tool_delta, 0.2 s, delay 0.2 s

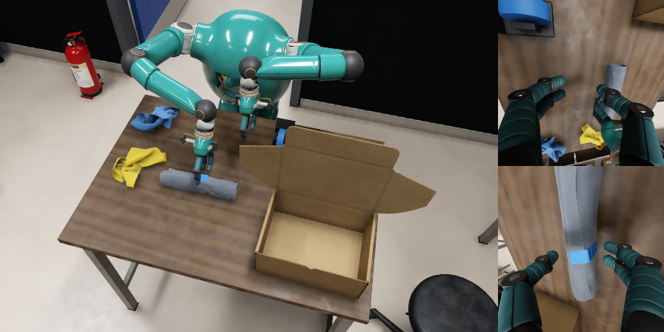R -153 1118 799, -10 93 -35, 23 37 90, 68, tips 0 -43 145, 12 42 147, -12 42 147. L -1 1016 903, -5 98 -20, -26 -21 -94, 47, tips 0 33 145, 12 -31 147, -12 -32 147. Base. Camera 1184, 1 80 60, 100 -1 0

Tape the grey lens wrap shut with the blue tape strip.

R499500520500500500499t500500500i500499500m500499500 L500500500500500500501t500500500i500500500m500500500
